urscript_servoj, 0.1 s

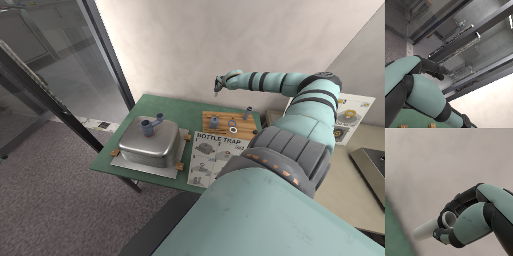R joints -15 92 -3 94 42 -40 82, 419 -659 269, 23 -24 -94, 79 -52 32, 18, tips 13 23 104, 18 54 105, 4 53 105. L joints 15 33 -6 131 47 -54 131, 480 148 432, 43 -90 10, -88 -39 27, 81, tips 13 10 103, 18 -89 104, 3 -89 105. Torso joints 324. Base. Head -46 49. Camera 71 -58 709, 42 -47 -78, -72 -70 4
servoj([-0.2670, 1.5975, -0.0504, 1.6333, 0.7359, -0.7033, 1.4337]) # right
rq_move(198) # right
set_thumb([0.013, 0.023, 0.104]) # right
set_index([0.018, 0.054, 0.105]) # right
set_middle([0.004, 0.053, 0.105]) # right
servoj([0.2676, 0.5747, -0.1125, 2.2879, 0.8213, -0.9352, 2.2818]) # left
rq_move(0) # left
set_thumb([0.013, 0.010, 0.103]) # left
set_index([0.018, -0.089, 0.104]) # left
set_middle([0.003, -0.089, 0.105]) # left
set_torso([0.324])
set_base([0.000, 0.000, 0.0000])
set_head([-0.8022, 0.8525])

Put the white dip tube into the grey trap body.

servoj([-0.1706, 1.5423, -0.0636, 1.7242, 0.6618, -0.7866, 1.4458]) # right
rq_move(245) # right
set_thumb([0.014, 0.035, 0.100]) # right
set_index([0.017, 0.045, 0.102]) # right
set_middle([0.004, 0.049, 0.103]) # right
set_base([0.000, 0.000, 0.0001])
set_head([-0.8011, 0.8520])
